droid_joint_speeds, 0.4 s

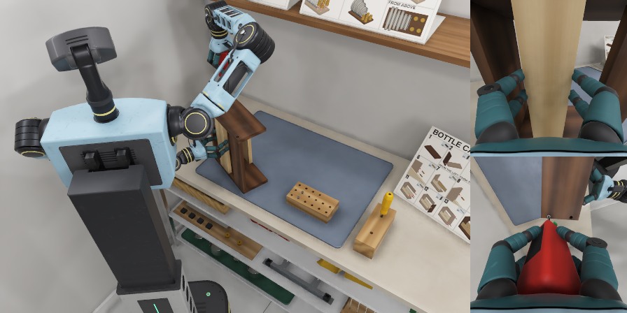R joints -38 135 36 89 -56 80 83, 507 -317 452, 3 -1 -100, -52 85 -2, 20, tips 19 -18 129, 19 18 129, -19 16 129, -19 -16 129. L joints 31 -5 -91 61 71 26 56, 386 -276 190, 46 -89 0, -89 -46 0, 62, tips 19 38 131, 19 -40 131, -19 -40 131, -19 39 131. Torso joints 925. Base. Camera -820 -357 1291, 71 2 -71, -5 -100 -8

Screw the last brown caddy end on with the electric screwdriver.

[-0.01, -0.01, -0.01, 0.02, -0.01, -0.02, 0.01, 0.96, 0.000, 0.000, 0.000, 0.000, 0.000, 0.000, 0.000, 0.000, 0.000, 0.000, 0.000, 0.000, 0.00, 0.00, 0.00, 0.00, 0.00, 0.00, 0.00, 0.57, 0.000, 0.000, 0.000, 0.000, 0.000, 0.000, 0.000, 0.000, 0.000, 0.000, 0.000, 0.000, 0.000, 0.000, 0.000, 0.000]
